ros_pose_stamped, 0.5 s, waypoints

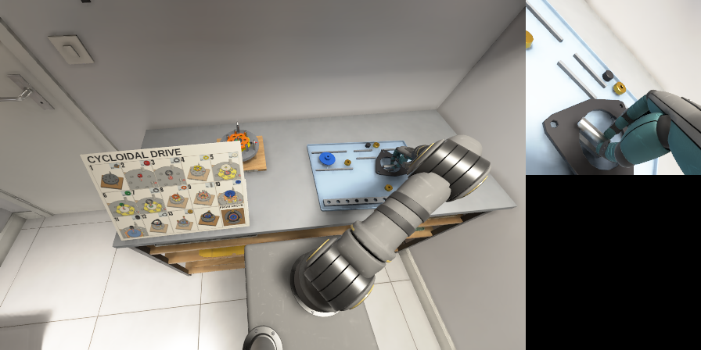R 432 -403 41, -3 0 -100, 100 -7 -3, 1, tips 12 30 105, 13 50 106, 5 37 55. Base. Head -6 57. Camera 10 150 691, 55 -6 -83, -10 -99 0
pose: {position: {x: 0.4319, y: -0.4028, z: 0.0415}, orientation: {x: -0.730, y: -0.684, z: 0.010, w: 0.010}}
gripper: {position: 0.0007}
thumb: {thumb_x: 0.0123, thumb_y: 0.0303, thumb_z: 0.1047}
index: {index_x: 0.0131, index_y: 0.0500, index_z: 0.1056}
middle: {middle_x: 0.0054, middle_y: 0.0372, middle_z: 0.0550}
base: {forward: 0.0000, left: 0.0000, turn_left: 0.000}
head: {pan: -0.103, tilt: 0.987}

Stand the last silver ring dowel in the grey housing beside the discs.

pose: {position: {x: 0.3975, y: -0.3306, z: 0.0399}, orientation: {x: -0.773, y: -0.635, z: 0.012, w: 0.012}}
gripper: {position: 0.0001}
thumb: {thumb_x: 0.0134, thumb_y: 0.0373, thumb_z: 0.1024}
index: {index_x: 0.0142, index_y: 0.0426, index_z: 0.1032}
middle: {middle_x: 0.0053, middle_y: 0.0371, middle_z: 0.0555}
base: {forward: 0.0001, left: 0.0002, turn_left: 0.000}
